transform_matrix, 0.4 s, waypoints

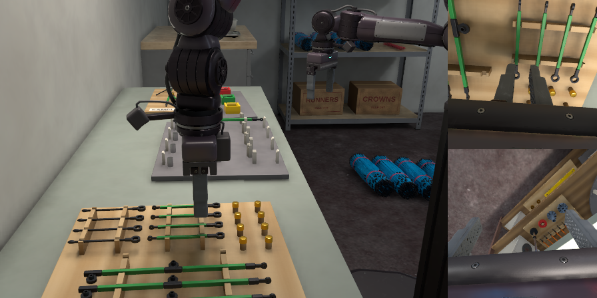R 352 -148 81, 0 0 -100, 0 100 0, 110. L 132 654 84, 0 0 -100, 68 -74 0, 18. Base. Camera -298 1130 412, 59 -73 -35, -78 -63 0
right matrix: -1.000 0.000 -0.002 0.352 0.000 1.000 -0.002 -0.148 0.002 -0.002 -1.000 0.081; gripper: 0.110
left matrix: 0.737 0.676 -0.002 0.132 0.676 -0.737 -0.002 0.654 -0.003 0.001 -1.000 0.084; gripper: 0.018
base: 0.000 0.000 0.000

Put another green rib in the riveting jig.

right matrix: -1.000 0.000 -0.001 0.352 0.000 1.000 -0.001 -0.149 0.001 -0.001 -1.000 0.081
left matrix: 0.731 0.683 0.006 0.080 0.683 -0.731 0.001 0.728 0.005 0.004 -1.000 0.074
